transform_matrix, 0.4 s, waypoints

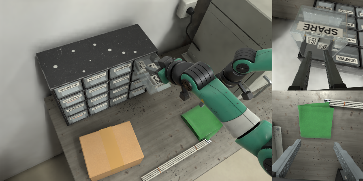R 335 26 1021, 0 0 -100, 0 100 0, 80. L 507 224 1146, 73 -6 -68, -13 96 -23, 28. Base. Camera 176 547 1692, 41 -34 -84, -49 -87 11
right matrix: -1.000 0.000 0.000 0.335 0.000 1.000 -0.001 0.026 0.000 -0.001 -1.000 1.021; gripper: 0.080
left matrix: -0.671 -0.131 0.730 0.507 -0.258 0.964 -0.064 0.224 -0.695 -0.231 -0.681 1.146; gripper: 0.028
base: 0.000 0.000 0.000

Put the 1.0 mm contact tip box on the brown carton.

right matrix: -1.000 0.000 0.001 0.335 0.000 1.000 0.000 0.026 -0.001 0.000 -1.000 1.021
left matrix: -0.672 -0.131 0.729 0.539 -0.257 0.964 -0.063 0.224 -0.695 -0.230 -0.682 1.146
base: -0.026 0.000 0.000
